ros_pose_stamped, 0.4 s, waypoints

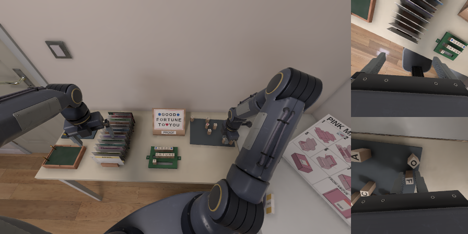R 373 -452 39, 0 0 -100, -98 21 0, 25. L 445 165 276, 0 0 -100, 0 -100 0, 110. Base. Camera 46 -27 776, 61 -22 -76, -34 -94 0
right_pose: {position: {x: 0.3727, y: -0.4522, z: 0.0390}, orientation: {x: 0.627, y: -0.779, z: 0.001, w: 0.001}}
right_gripper: {position: 0.0249}
left_pose: {position: {x: 0.4445, y: 0.1648, z: 0.2757}, orientation: {x: -1.000, y: 0.000, z: 0.001, w: 0.001}}
left_gripper: {position: 0.1100}
base: {forward: 0.0000, left: 0.0000, turn_left: 0.000}

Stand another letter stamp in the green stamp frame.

right_pose: {position: {x: 0.3738, y: -0.4519, z: 0.0400}, orientation: {x: 0.627, y: -0.779, z: 0.001, w: 0.001}}
right_gripper: {position: 0.0000}
left_pose: {position: {x: 0.4445, y: 0.1649, z: 0.2757}, orientation: {x: -1.000, y: 0.000, z: 0.000, w: 0.001}}
